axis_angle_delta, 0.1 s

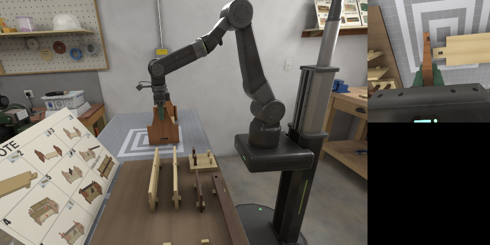R 561 -6 148, 0 0 -100, 1 -100 0, 15. Base. Camera 479 835 453, -2 -93 -38, -100 4 -5

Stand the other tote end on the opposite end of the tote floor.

position: 0.0 -0.3 -0.1; gripper: 0.0
base: 0.0 0.0 0.0
